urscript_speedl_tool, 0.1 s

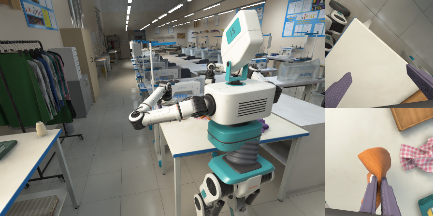R 347 474 1372, -3 99 10, 35 -8 93, 9. L 37 534 1138, 13 97 23, -88 0 48, 128. Base. Camera 743, -2 37 93, 100 5 0

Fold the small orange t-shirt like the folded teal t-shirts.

speedl(in_tool([-0.059, 0.050, -0.008, 0.00, 0.07, 0.57]), a=5) # right
rq_move(244) # right
speedl(in_tool([0.000, 0.000, 0.000, 0.00, 0.00, 0.00]), a=5) # left
rq_move(0) # left
set_base([0.000, 0.000, 0.00])
